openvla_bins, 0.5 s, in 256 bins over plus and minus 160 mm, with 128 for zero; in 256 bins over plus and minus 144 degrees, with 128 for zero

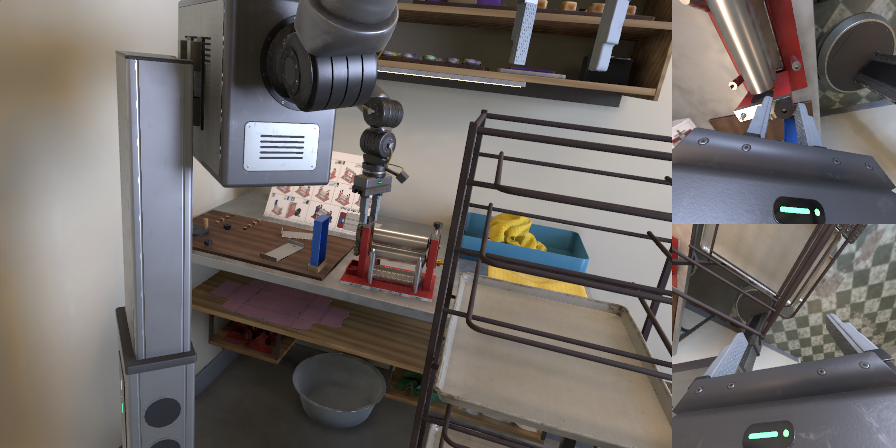R 269 -204 603, -10 94 32, 45 33 -83, 110. L 90 -18 1370, -10 94 32, -70 16 -70, 33. Base. Camera 1423, 10 -94 -32

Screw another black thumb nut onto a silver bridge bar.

128 128 128 128 128 128 255 112 104 135 129 122 126 76 128 128 128
